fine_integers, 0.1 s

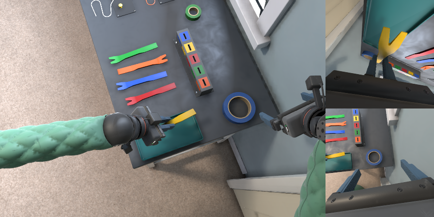R 750 9 261, 39 28 -88, 76 -63 13, 110. L 614 277 96, 50 -49 -71, 56 81 -17, 17. Camera 440 213 942, 24 12 -96, 43 -90 0
75013,905,26132,-26594,-13026,-7508,11000,61414,27702,9606,6484,23308,-4842,1676

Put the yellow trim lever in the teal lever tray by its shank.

75044,904,26108,-26587,-13019,-7524,11000,59402,27145,6841,8602,22168,-4041,145
